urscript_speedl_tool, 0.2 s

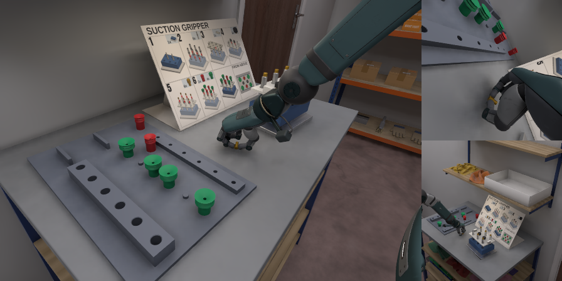R 84 362 534, 8 96 25, -96 0 29, 1, tips 17 34 106, 19 56 108, 6 45 63. Base. Camera 365, 3 54 84, 100 -5 0

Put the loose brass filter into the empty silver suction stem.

speedl(in_tool([0.001, 0.003, 0.004, -0.14, -0.34, -0.38]), a=5)
rq_move(255)
set_thumb([0.000, 0.000, 0.000])
set_index([0.000, 0.000, 0.000])
set_middle([0.000, 0.000, 0.000])
set_base([0.000, 0.000, 0.00])
